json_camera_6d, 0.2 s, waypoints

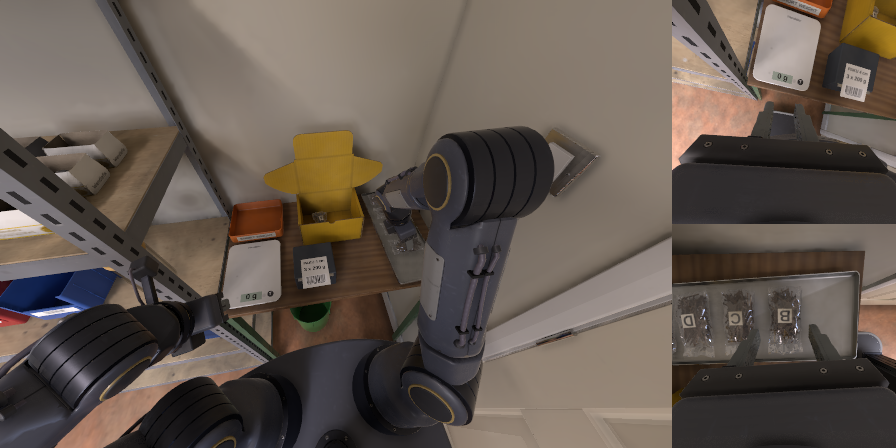R 220 42 722, 35 51 78, 25 75 -61, 66. L -237 165 438, -3 18 98, 95 -30 9, 28. Base. Head -11 50. Camera 1525, 0 -64 -77
{"right": {"position": [0.220, 0.042, 0.722], "rotation": [0.900, -0.413, -0.139, 0.253, 0.754, -0.606], "gripper": 0.066}, "left": {"position": [-0.237, 0.165, 0.438], "rotation": [-0.313, -0.936, 0.161, 0.949, -0.302, 0.089], "gripper": 0.028}, "base": [0.000, 0.000, 0.000], "head": [-0.193, 0.880]}

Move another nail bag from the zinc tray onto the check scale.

{"right": {"position": [0.228, 0.051, 0.735], "rotation": [0.899, -0.416, -0.138, 0.256, 0.753, -0.606], "gripper": 0.066}, "left": {"position": [-0.237, 0.165, 0.438], "rotation": [-0.313, -0.936, 0.160, 0.949, -0.302, 0.088], "gripper": 0.028}, "base": [0.000, 0.000, 0.000], "head": [-0.190, 0.879]}
